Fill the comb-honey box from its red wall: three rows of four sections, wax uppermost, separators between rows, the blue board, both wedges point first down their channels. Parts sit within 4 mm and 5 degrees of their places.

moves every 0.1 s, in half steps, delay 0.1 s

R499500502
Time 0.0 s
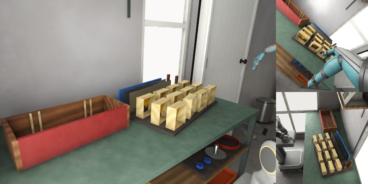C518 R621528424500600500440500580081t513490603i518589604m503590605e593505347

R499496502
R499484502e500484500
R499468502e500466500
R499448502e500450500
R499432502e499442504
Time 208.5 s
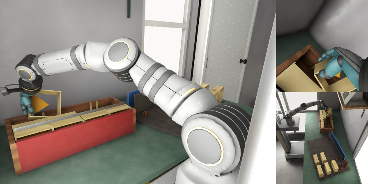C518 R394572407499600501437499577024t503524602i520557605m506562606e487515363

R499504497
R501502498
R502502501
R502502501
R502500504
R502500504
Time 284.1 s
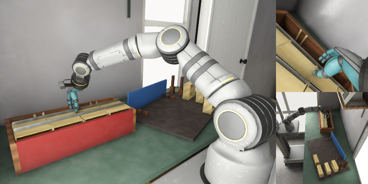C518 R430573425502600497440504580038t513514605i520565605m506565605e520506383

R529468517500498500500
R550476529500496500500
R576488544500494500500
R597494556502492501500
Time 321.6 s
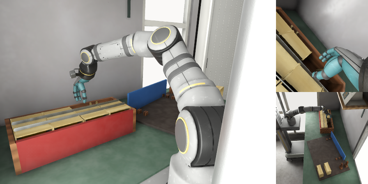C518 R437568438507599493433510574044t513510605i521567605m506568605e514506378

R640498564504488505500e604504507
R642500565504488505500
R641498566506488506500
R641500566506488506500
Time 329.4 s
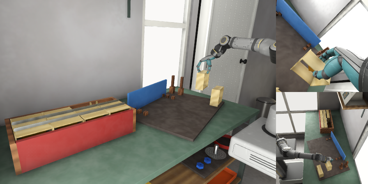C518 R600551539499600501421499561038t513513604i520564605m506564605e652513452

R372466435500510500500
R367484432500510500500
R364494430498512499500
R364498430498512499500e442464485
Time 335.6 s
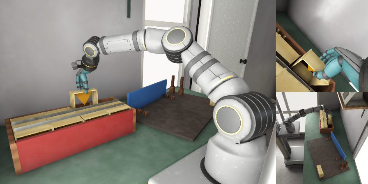C518 R435560443503600499438502578038t512513604i520564605m505564606e524507392

R498570496495500497500
R502556497
R502544497e499516509
R501528498
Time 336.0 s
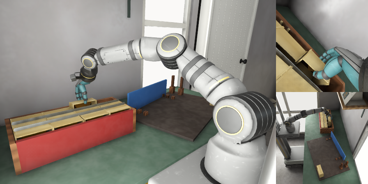C518 R434572442505600496438506578038t512513604i520564605m505564606e521511393

hold
hold
hold
hold
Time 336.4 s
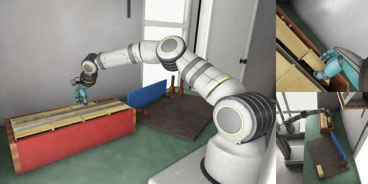C518 R434575442505600496438506578038t512513604i520564605m505564606e521513394

R502498501497498498500t500503500i500498500m500498500
R502498501496498495500t499500500i500499500m500499500
R501498503494500494500t500499500i500501500m500501500
R501498503492500494500t500499500i500502500m500502500
R501496503492500494500t500499500i500503500m500503500
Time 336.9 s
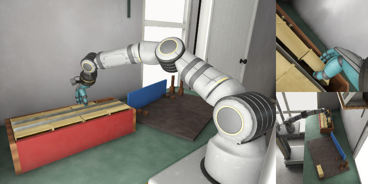C518 R434575442507600494438509578041t512511604i520565605m505565606e521514394

R501494503493500496500t500499500i500502500m500502500
R499488502i500501500
R499484502
R499476502
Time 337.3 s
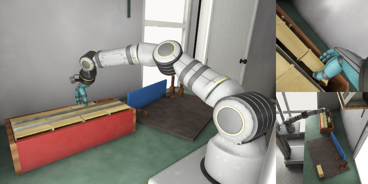C518 R434574442510599491438513578044t512511604i520567605m505567606e519516394

R502472501m500501500
R509468504t501500500
R520466509500498500500
R544474520502496501500i500501500
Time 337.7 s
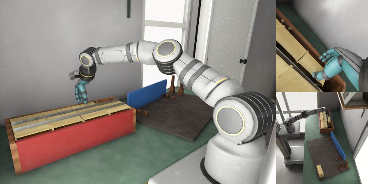C518 R434570442510599491438513577044t512511604i520567605m505568606e519515394

R568484532501494503500
R593492544502492504500
R614496553502492504500e601456525
R625498558502490504500e608462522
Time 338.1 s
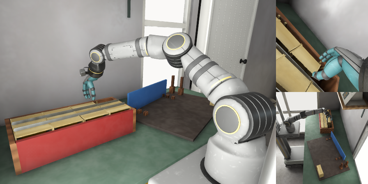C518 R444568447509599492436512576045t513511604i520568605m505568606e526510396

R633498561504490505500e611468517
R634498562504490505500e608476512
R634498562504490505500e605482509
R634498562502490504500e602492506
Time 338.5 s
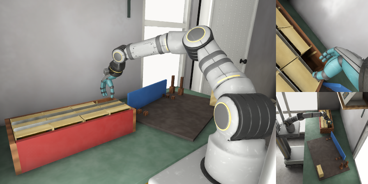C518 R463568456506600494432508572045t513511604i520568605m505568606e543505399

R636500563502490504500e599500507
R636500563502490504500e598510506
R636500563504490505500
R634500562504490505500
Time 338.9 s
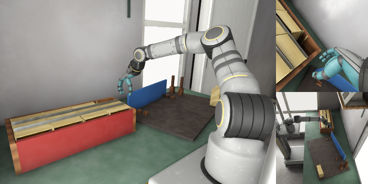C518 R483568466504600496428506569045t513511604i520568605m505568606e558504400

R634500562504490505500
R634498562504490505500
R634500562504490505500
R634500562505490503500e567548504
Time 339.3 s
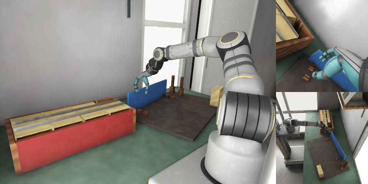C518 R503568475502600498424503565045t513511604i520568605m505568606e571508400

R631500560504490505500e559552506
R617500555503490502500e546552507
R600500546502492504500
R571506534
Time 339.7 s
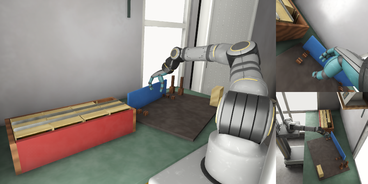C518 R522568484500600500421500561045t513511604i520568605m505568606e580515401

R548510523502496501500
hold
R511506505
hold
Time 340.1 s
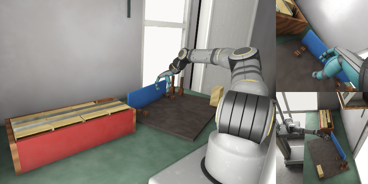C518 R530569488499600501419498559045t513511604i520568605m505568606e583519402

hold
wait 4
R497500498
hold
hold
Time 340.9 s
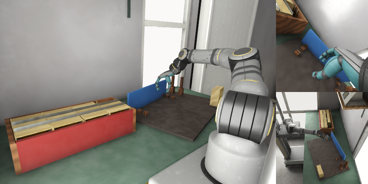C518 R530569488499600501419499559045t513511604i520568605m505568606e583520402

hold
hold
B499498500
B498492500
B496482500
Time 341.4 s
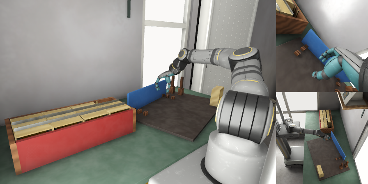C518 R530569488499600501419499559045t513511604i520568605m505568606e584520402

B493472500
B490462499
R503498502 B488454499
B487447499
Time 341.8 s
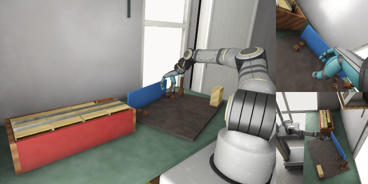C518 R539569492499600501419499559045t513511604i520568605m505568606e593519406

B485441499
B484436499
B482432499
B482430499
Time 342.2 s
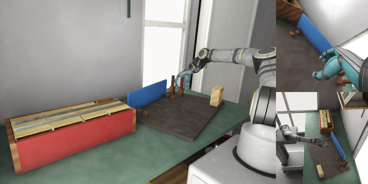C518 R562569502499600501419499559045t513511604i520568605m505568606e615520416

B482429499
R500500500 B482429500
B482431500
B483434499
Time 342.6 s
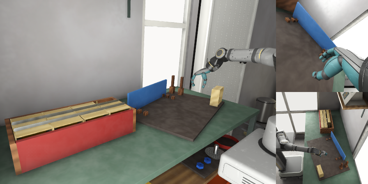C518 R590569514499600501420499559045t513511604i520568605m505568606e643520428

B484439499
B486445499
B488452499
B490460499
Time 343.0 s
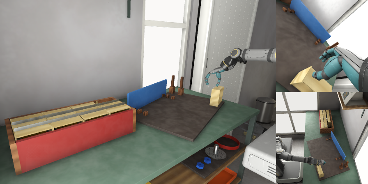C518 R615569524499600501420498560045t513511604i520568605m505568606e667520438

B492468500
B494478500
B497488500
hold
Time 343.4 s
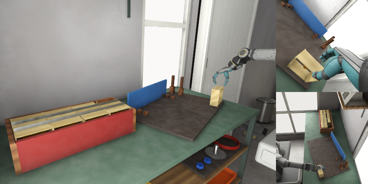C518 R628569530499600501420498560045t513511604i520568605m505568606e680520444

hold
hold
hold
hold
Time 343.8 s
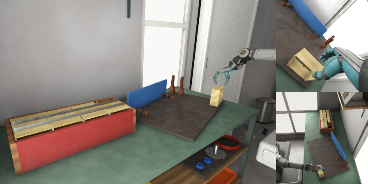C518 R628569530499600501420499560045t513511604i520568605m505568606e681520444

R488506492t500495500i500505500m500505499
R476514486
R471522483t500496500
R474526485
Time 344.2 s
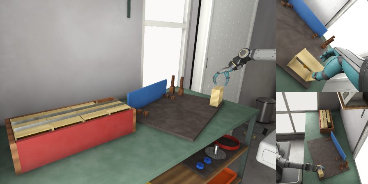C518 R627570530499600501420499560051t512508604i520571605m505571605e681519444

R483528489500498500500
R490528493
R497522498
hold
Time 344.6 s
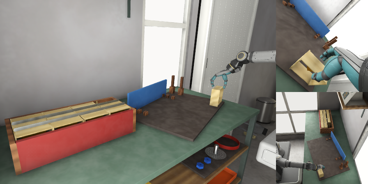C518 R624574528499600501419499559054t512506604i520572605m505573605e681519444

hold
hold
hold
hold
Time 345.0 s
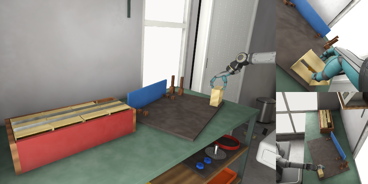C518 R624576528499600501419499559054t512506604i520572605m505573605e681520444

Rt500506500i500494500m500495500
hold
Rm500495500
Rt500505500i500495500m500495500
Rt500504500m500496500
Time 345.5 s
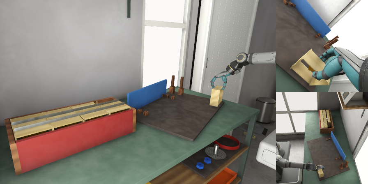C518 R624576528499600501419499559043t513512604i520567605m505568605e681520444

Rt500501500i500499500m501500500
Rt501505500i500499500m500499500
Rt501506499i500498500
Rt501507499i500496500m500497500
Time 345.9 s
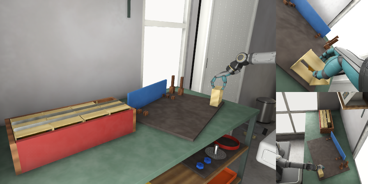C518 R624576528499600501419499559040t513513605i520565605m505566605e681520444

Rt500506499m500496499
R500484500i500495499
R500458500
R497424501m500497500
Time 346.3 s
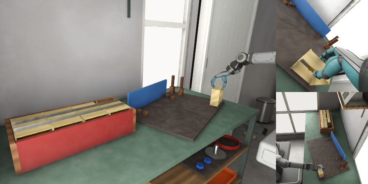C518 R624575528499600501419499559038t513514604i520564605m505565605e681520444

R492390497
R480370491500502500500
R461366483500504500500e471448485
R437380472500506500500
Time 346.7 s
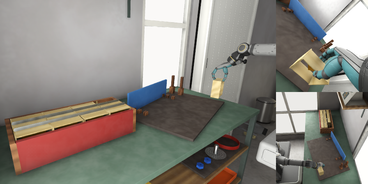C518 R623560527499600501420499559039t512514604i520564605m505565605e679515443

R410402461501508498500
R388432451501512498500
R372458443501512498500
R361480437501514498500
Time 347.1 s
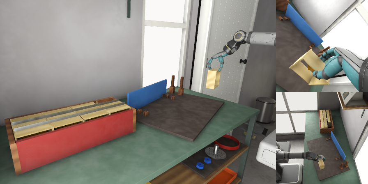C518 R610545521500600501422499563039t512514604i520564605m505565605e673506440

R360492436501514498500e432460486
R355496436501514498500e426466488
R355498436501514498500e420474489
R355498436501514498500e412478491
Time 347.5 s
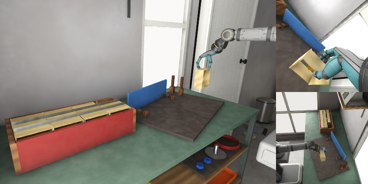C518 R589544512501600502427500569039t512514604i520564605m505565605e664499438

R355500436501514498500e407486490
R355498436504514498500e402494492
R356498434504514498500t501507499
R358498435504514498500
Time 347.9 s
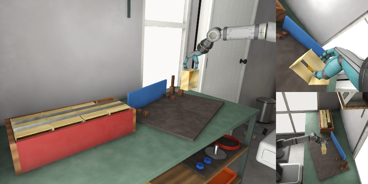C518 R567544502503600502432500574039t512514604i520564605m505565605e650497437

R363498439501512498500
R378498444501512498500
R399498453
R429500466503506499500
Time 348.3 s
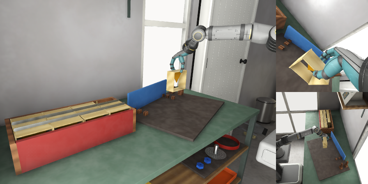C518 R547544493504600503437500578038t513514604i520564605m505565605e634499435

R457500481502504501500
hold
hold
R500498500500500500500
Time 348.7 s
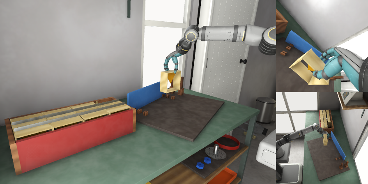C518 R540544490504600503439500579038t513514604i520564605m505565605e626502434

hold
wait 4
R503498502
hold
hold
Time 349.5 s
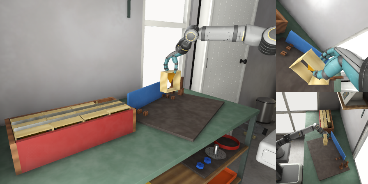C518 R540544490504600503439500579038t513514604i520564605m505565605e626502434

hold
hold
B501502500
B503509500
B506520501
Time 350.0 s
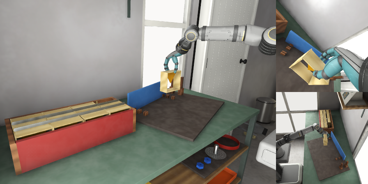C518 R540543490504600503439500579038t513514604i520564605m505565605e625502433

B509532502
B513542502
B515551502
B517557502
